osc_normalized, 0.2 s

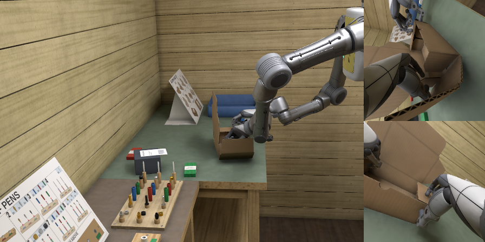R 581 -185 63, 48 9 -87, 87 2 49, 28, tips 15 20 122, 16 81 123, 7 47 80, -11 43 71. L 624 47 46, 63 15 -76, -30 95 -5, 13, tips 16 -30 122, 18 -72 124, 7 -47 80, -11 -43 71. Base. Camera 500 1900 720, 17 -95 -27, -99 -16 -5

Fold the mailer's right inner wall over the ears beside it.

[0.000, 0.000, 0.000, 0.000, 0.000, 0.000, 0.52, 0.000, 0.000, 0.000, 0.000, 0.000, 0.000, 0.000, 0.000, 0.000, 0.000, 0.000, 0.000, -0.088, -0.015, 0.135, 0.000, 0.000, 0.000, 0.53, -0.008, 0.043, 0.000, -0.003, -0.041, 0.000, 0.000, 0.000, 0.000, 0.000, 0.000, 0.000, 0.000, 0.000, 0.000]
